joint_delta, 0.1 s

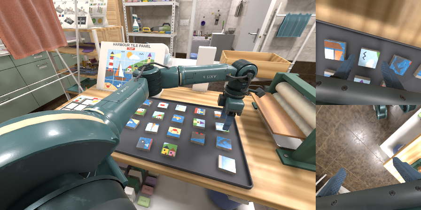R joints -13 131 37 94 -48 102 -153, 380 -338 1098, 0 0 -100, 0 100 0, 110. L joints 90 33 -85 74 -91 95 -15, 559 194 845, 0 -1 -100, -84 -55 0, 62. Torso joints 252. Base. Head 49 34. Camera 88 66 1199, 55 62 -56, 75 -66 0

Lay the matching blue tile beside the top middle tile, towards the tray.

L497503499504498496501500
